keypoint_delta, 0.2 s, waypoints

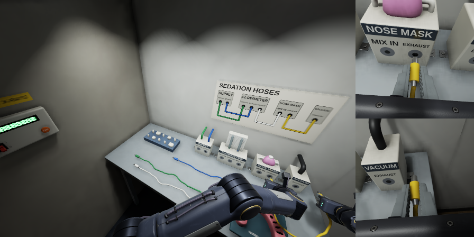R 675 611 272, 40 56 72, 87 0 -49, 14. L 521 651 370, 39 57 73, 88 1 -48, 14. Base. Camera 718, 0 53 85, 100 0 0

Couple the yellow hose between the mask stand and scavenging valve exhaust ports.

R502508503512500494487500508 L504514503488499505514499492
